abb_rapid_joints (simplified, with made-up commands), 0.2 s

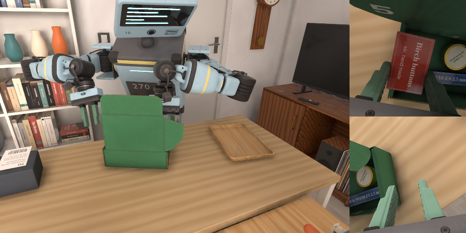R joints 123 46 -81 122 72 -75 77, 525 -126 120, 44 27 -86, 8 -96 -26, 32. L joints 120 35 -73 107 80 -102 74, 531 149 118, 19 1 -98, 7 -100 0, 51. Torso joints 301. Base. Camera 1199 280 494, -89 -12 -43, -14 99 2
T_ROB_R: MoveAbsJ [123.4,46.2,-81.4,122.4,72.2,-75.2,76.9], v10, fine, tool0;
T_ROB_R: g_MoveTo 32.0;
T_ROB_L: MoveAbsJ [119.8,35.0,-73.3,107.4,80.1,-101.7,73.7], v10, fine, tool0;
T_ROB_L: g_MoveTo 50.6;
Set_torso [300.9];
Set_base [0.0,0.0,0.0];

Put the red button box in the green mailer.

T_ROB_R: MoveAbsJ [123.5,46.1,-81.3,122.5,72.2,-75.3,77.1], v10, fine, tool0;
T_ROB_L: MoveAbsJ [120.5,29.1,-75.4,101.8,78.2,-99.9,75.1], v300, fine, tool0;
T_ROB_L: g_MoveTo 46.1;
Set_base [-0.1,0.0,0.0];
